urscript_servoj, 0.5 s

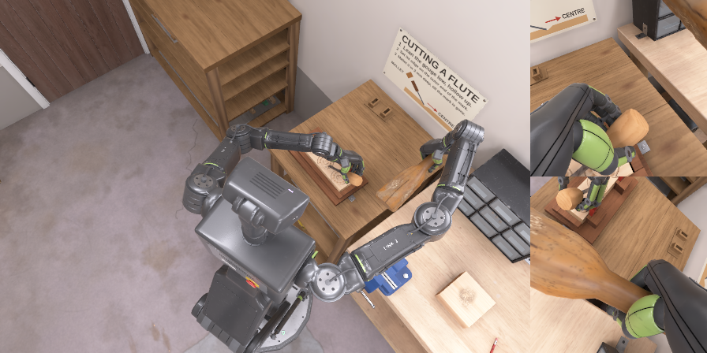R joints 102 29 -100 40 111 -91 -60, 598 -304 1097, -17 -39 -90, 26 87 -43, 0, tips 13 46 120, 21 43 123, 4 46 123, -12 47 122, -27 47 108. L joints 61 17 -68 97 54 -64 56, 476 -97 981, -24 -38 -89, -91 42 6, 32, tips 15 -21 124, 19 -69 126, 4 -67 126, -12 -63 122, -27 -64 109. Torso joints 479. Base. Camera -173 -203 2278, 33 26 -91, 59 -81 -2
servoj([1.7757, 0.5106, -1.7468, 0.7051, 1.9443, -1.5932, -1.0537]) # right
rq_move(255) # right
set_thumb([0.013, 0.046, 0.120]) # right
set_index([0.021, 0.043, 0.123]) # right
set_middle([0.004, 0.046, 0.123]) # right
set_ring([-0.012, 0.047, 0.122]) # right
set_little([-0.027, 0.047, 0.108]) # right
servoj([1.0701, 0.3045, -1.1892, 1.6849, 0.9361, -1.1116, 0.9824]) # left
rq_move(170) # left
set_thumb([0.015, -0.021, 0.124]) # left
set_index([0.019, -0.069, 0.126]) # left
set_middle([0.004, -0.067, 0.126]) # left
set_ring([-0.012, -0.063, 0.122]) # left
set_little([-0.027, -0.064, 0.109]) # left
set_torso([0.479])
set_base([0.000, 0.000, 0.0000])

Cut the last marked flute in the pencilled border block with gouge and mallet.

servoj([1.7749, 0.4978, -1.7445, 0.6738, 1.9537, -1.6186, -1.0635]) # right
set_thumb([0.027, 0.081, 0.098]) # right
set_index([0.018, 0.014, 0.101]) # right
set_middle([0.005, 0.036, 0.117]) # right
set_little([-0.026, 0.047, 0.108]) # right
servoj([1.0717, 0.2991, -1.1908, 1.6877, 0.9315, -1.1156, 0.9889]) # left
rq_move(209) # left
set_thumb([0.019, -0.060, 0.110]) # left
set_index([0.020, -0.045, 0.118]) # left
set_middle([0.004, -0.058, 0.122]) # left
set_ring([-0.012, -0.058, 0.120]) # left
set_little([-0.028, -0.064, 0.109]) # left
set_base([0.000, 0.000, -0.0002])
